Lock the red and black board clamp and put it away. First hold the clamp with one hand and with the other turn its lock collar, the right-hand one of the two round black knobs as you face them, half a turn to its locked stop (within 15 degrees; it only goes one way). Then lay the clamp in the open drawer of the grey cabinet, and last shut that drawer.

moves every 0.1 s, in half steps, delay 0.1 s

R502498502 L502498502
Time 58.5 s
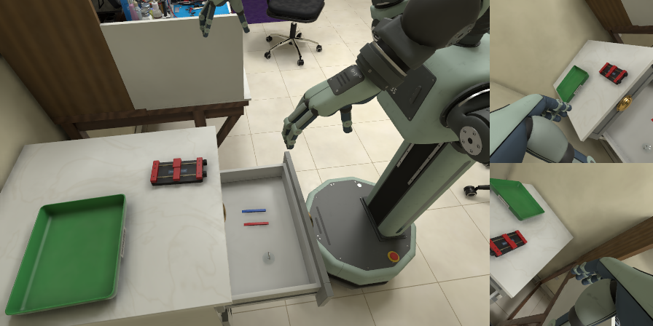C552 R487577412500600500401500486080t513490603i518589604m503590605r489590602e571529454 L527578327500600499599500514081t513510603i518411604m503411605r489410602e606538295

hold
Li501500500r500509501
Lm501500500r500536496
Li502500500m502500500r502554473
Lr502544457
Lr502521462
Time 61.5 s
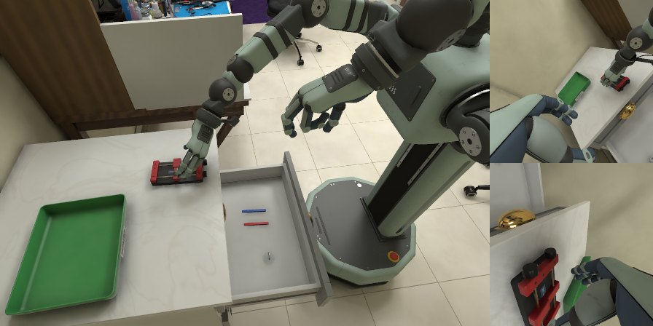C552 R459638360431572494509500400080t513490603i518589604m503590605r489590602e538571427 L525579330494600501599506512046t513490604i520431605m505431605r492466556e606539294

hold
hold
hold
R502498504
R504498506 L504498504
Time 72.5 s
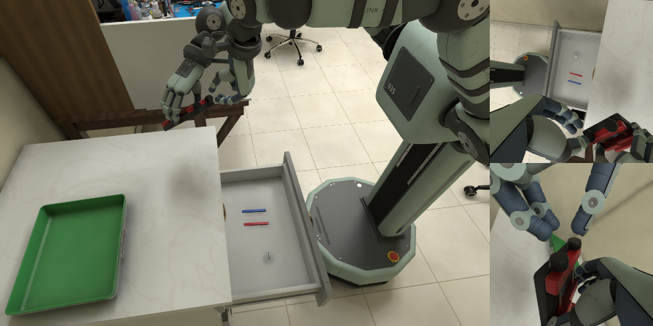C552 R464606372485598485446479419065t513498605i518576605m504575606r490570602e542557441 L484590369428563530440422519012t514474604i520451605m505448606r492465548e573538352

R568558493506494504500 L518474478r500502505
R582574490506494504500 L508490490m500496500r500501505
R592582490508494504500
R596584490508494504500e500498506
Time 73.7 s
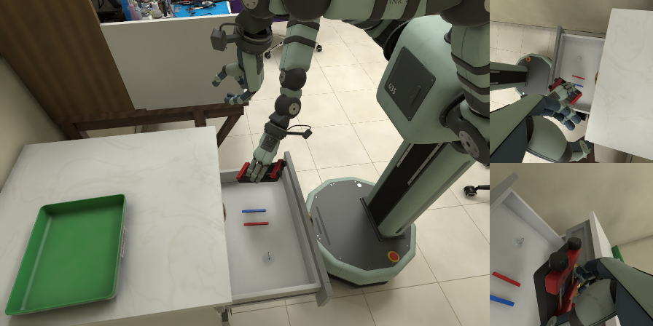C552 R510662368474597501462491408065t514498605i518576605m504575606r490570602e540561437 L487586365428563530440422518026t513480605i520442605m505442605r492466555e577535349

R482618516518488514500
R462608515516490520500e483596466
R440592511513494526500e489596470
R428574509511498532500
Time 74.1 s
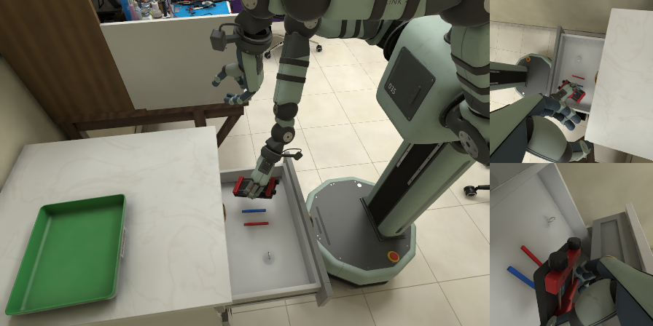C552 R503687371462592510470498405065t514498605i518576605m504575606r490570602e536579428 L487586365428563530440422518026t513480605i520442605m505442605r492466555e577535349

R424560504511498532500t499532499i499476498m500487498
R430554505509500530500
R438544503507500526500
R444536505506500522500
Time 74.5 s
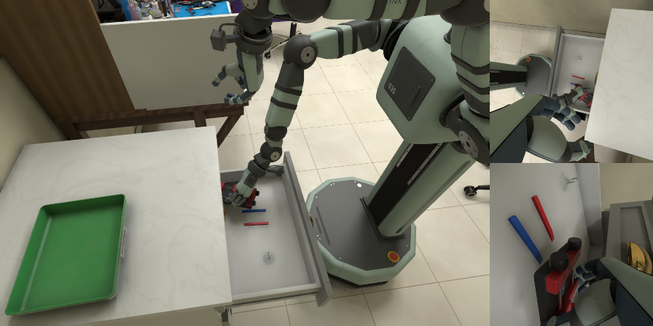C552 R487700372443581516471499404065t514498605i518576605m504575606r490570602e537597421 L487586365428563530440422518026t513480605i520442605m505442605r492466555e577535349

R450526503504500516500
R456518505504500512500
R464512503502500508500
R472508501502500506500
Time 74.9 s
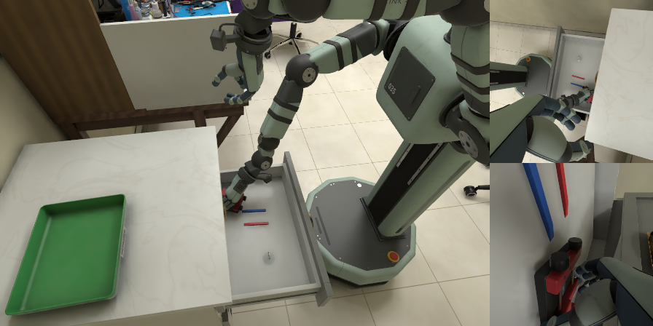C552 R476706373435573519471499404065t514498605i518576605m504575606r490570602e539610419 L487586365428563530440422518026t513480605i520442605m505442605r492466555e577535349

R486502502
R496498502500500502500
R502496502
hold
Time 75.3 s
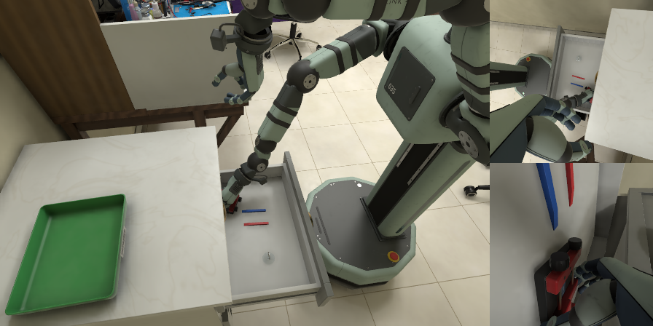C552 R473707373433572519471499404065t514498605i518576605m504575606r490570602e541614419 L487586365428563530440422518026t513480605i520442605m505442605r492466555e577535349

hold
R502500500
R502506500t498532499
R504508500
R502506502500500502500
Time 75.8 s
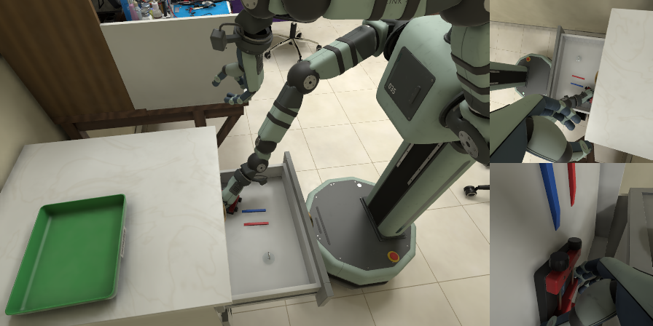C552 R473708373433572519471498404065t514498605i518576605m504575606r490570602e541615419 L487586365428563530440422518026t513480605i520442605m505442605r492466555e577535349

R504508502
R502496500
R502494502
hold
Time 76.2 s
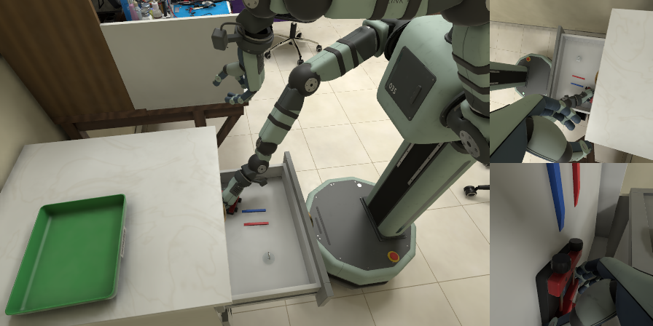C552 R473709373432571519471498404065t512498605i517576605m503575606r490570602e541617418 L488586365428563530440422518026t513480605i520442605m505442605r492466555e577535349

hold
hold
hold
Rt501527500i499479499m500489499
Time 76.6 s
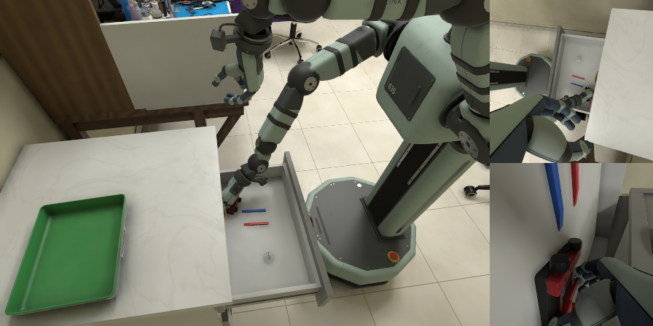C552 R473709373433571519471498404065t512498605i518576605m504575606r490570602e541616418 L487586365428563530440422518026t513480605i520442605m505442605r492466555e577535349

R502498500500500498500t500511501i500491500m500495500
Rt500499500i500501500m500501500
Rr500501500
Rt499500500i500501500m500501500r500502500
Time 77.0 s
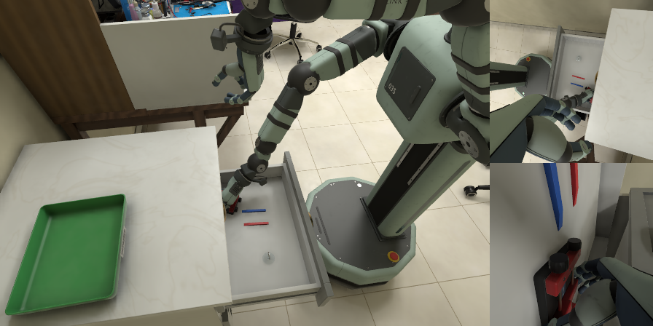C552 R473709373433572519471498404068t513495604i518577605m504576606r490570602e541616419 L487586365428563530440422518026t513480605i520442605m505442605r492466555e577535349

R506496500m500501500
R522484494t499499500i500502500m500502500r500503500
R544468489t500496499i500507500m500507500r500507500e486452502
R572446487498500492500t500495499i500507500m500510500r500511500e476424516
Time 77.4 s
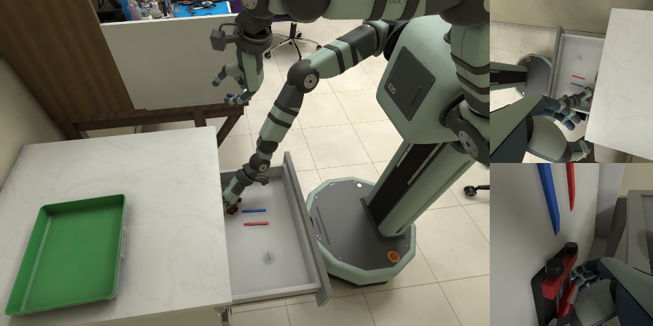C552 R476707372433572519471498404072t512494604i518579605m504578606r490573602e541614418 L487586365428563530440422518026t513480605i520442605m505442605r492466555e577535349

R590432490492502480500t501496499r500513500
R598422496489502466500i500503499m500505499r500510500
R600424504487500456500t501500500
R588430508487500456500t500501501
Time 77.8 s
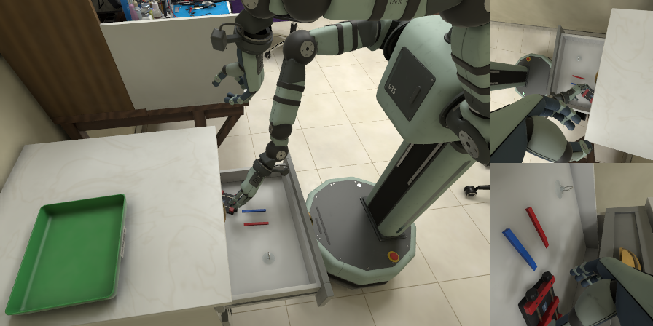C552 R495693370447583515470498405080t512490603i518586605m504587605r490587602e536595423 L488586365428563530440422518026t513480605i520442605m505442605r492466555e577535349

R572444505489500462500
R544468503492500476500
R518488502
hold
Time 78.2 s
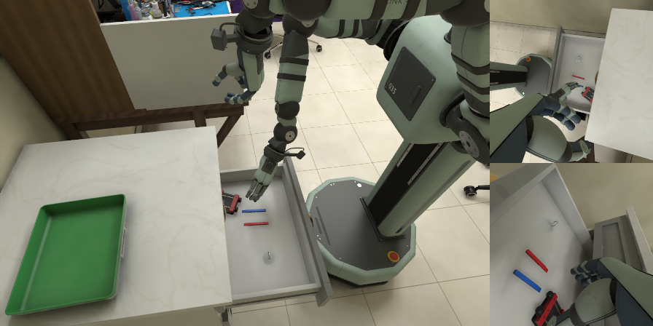C552 R508684371466594509470498405080t513491603i518587604m504588605r490588602e535580430 L488586365428563530440422518026t513480605i520442605m505442605r492466555e577535349

hold
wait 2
R500500500
hold
hold
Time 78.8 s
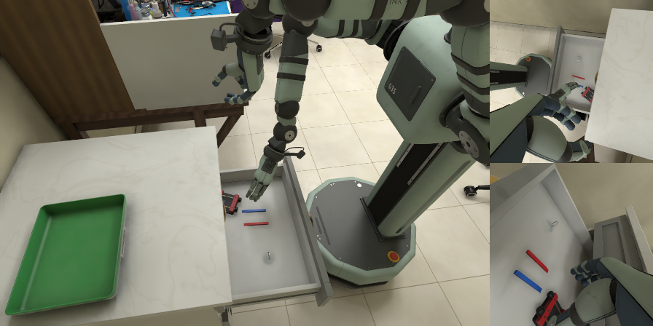C552 R508684371467594509470498405080t513491603i518587604m504588605r490588602e535580431 L487586365428563530440422518026t513480605i520442605m505442605r492466555e577535349

R500498500
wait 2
R536486511506490502500t500503501i500493501m500496500r500497500
R572472519512480506500t500507501i500490501m500492500r500494500
R601460528516472510500t500510501i500488501m500490501r500491500
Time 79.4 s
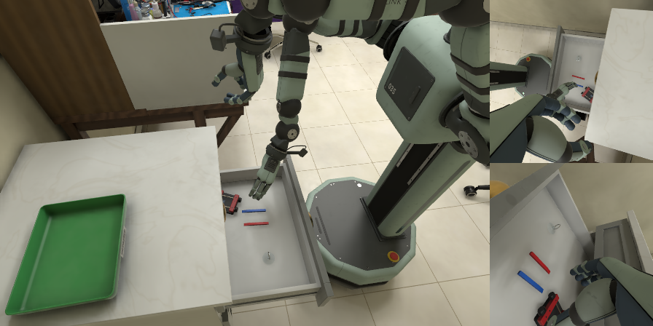C552 R512683372465593510475500403080t513492604i518584605m504586605r490586602e535579431 L487586365428563530440422518026t513480605i520442605m505442605r492466555e577535349

R615458532518468512500t500510500i500489500m500489500r500490500
R621466534520466512500i500489500m500489500r500489500
R623484534522464512500t500504499i500489500m500489500r500489500
R607526532520464512500t500503498i500490500m500489500r500489500e509520452
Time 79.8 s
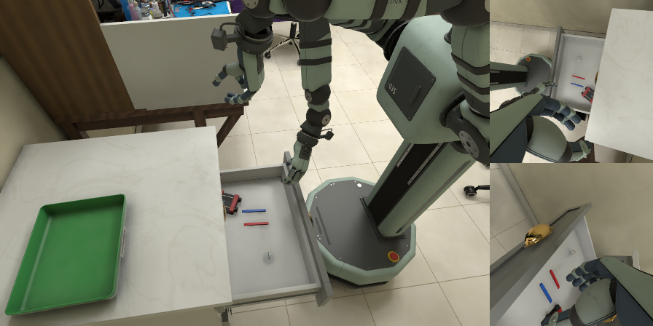C552 R536675379454588512497512401054t513504605i518569606m504572605r490573602e541566427 L488586365428563530440422518026t513480605i520442605m505442605r492466555e577535349

R589564526518466512500t500506500i500495500r500489500e476584478
R564586519516474508500t500509500i500496500m500495500r500495500e466614495
R534584513512482506500t500511500m500496500r500496500e474608503
R498556504506488504500t500503500i500496500m500498500e484564514
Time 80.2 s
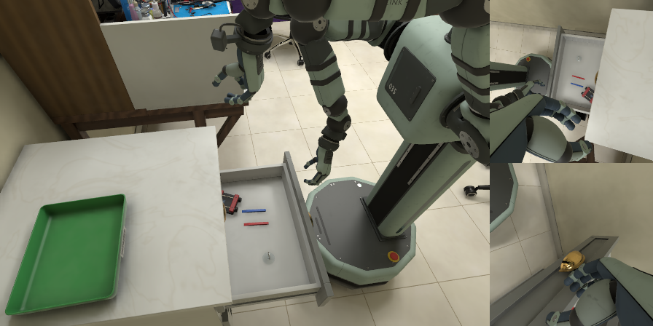C552 R552689384445583512517525405038t513511605i518561606m504563605r490563602e539578420 L487586365428563530440422518026t513480605i520442605m505442605r492466555e577535349

R470524497t501513498i499491498m500494499e490518522
R454506495502498502500t500501500i500501500m500499500e494490520
R446500493t500503500i500501500m500499500
R428498491t499498500i500505500m500502500
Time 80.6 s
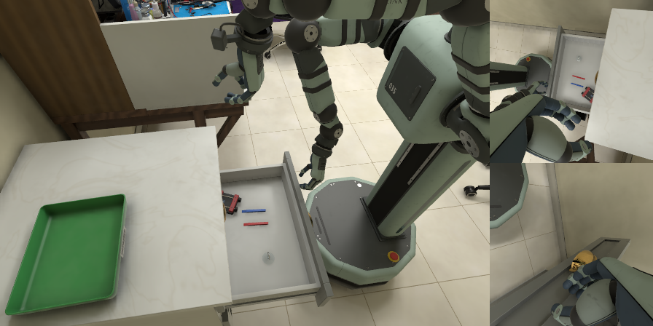C552 R546694384443582511522527406026t513519604i517557605m504559605r491560602e536586423 L488585365428563530440422518026t513480605i520442605m505442605r492466555e577535349

R410500490500502504500i500502500
R398500488
R390500488500500506500r498502500e496498518
R386498488e494508520
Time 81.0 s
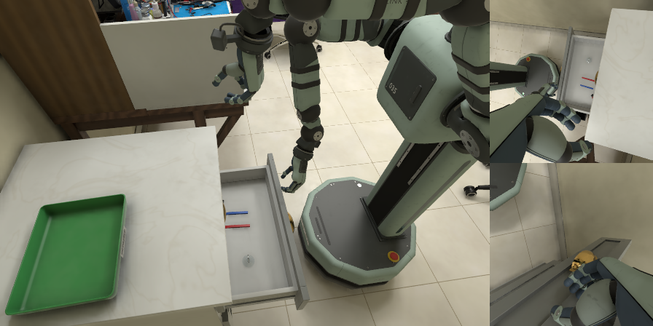C552 R529694381442581511521528406030t512518604i518560605m504560605r491560602e536583426 L487586365428563530440422518026t513480605i520442605m505442605r492466555e576535349

R388498488500500506500r498502501
R390498488r498502501
R392498486500500504500
R400498488500500504500r498502501
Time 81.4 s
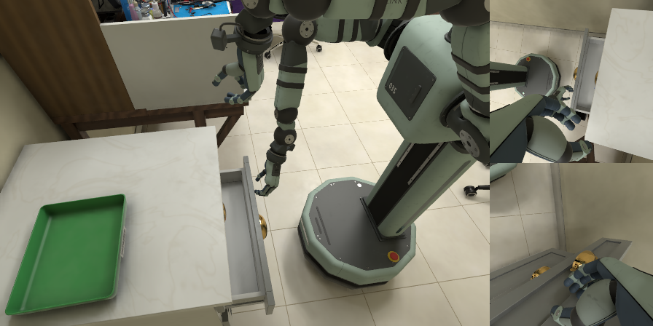C552 R507694378440579510522529407030t512518604i518561605m504561605r490560602e535585429 L488586365428563530440422518026t513480605i520442605m505442605r492466555e577535349

R408498490498500506500
R420498490
R430498491r499503501
R442498491500502502500
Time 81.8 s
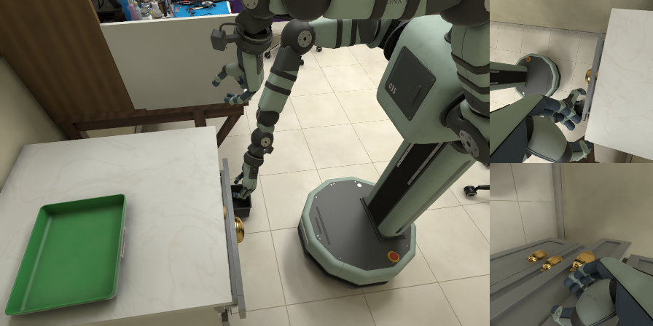C552 R489694376438578509522529407030t512518604i518561605m504561605r489561602e535590428 L487586365428563530440422518026t513480605i520442605m505442605r492466555e577535349

R452498493500500504500
R462496495
R474496497
R504492500
